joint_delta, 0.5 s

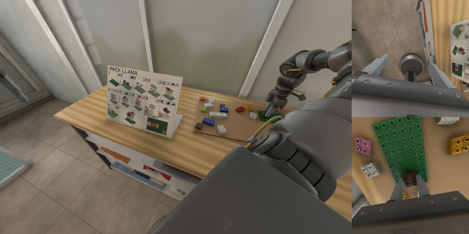R joints 20 117 -60 82 -55 30 41, 181 -790 43, 0 0 -100, -54 84 0, 31. L joints 135 -5 -146 51 -82 70 126, 608 169 302, 0 0 -100, 0 -100 0, 110. Torso joints 607. Base. Head -39 43. Camera 114 -53 489, 57 -46 -68, -63 -78 0

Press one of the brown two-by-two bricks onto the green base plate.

R501483490490509493499470 L500492490495504510500500 B500500500 E501500
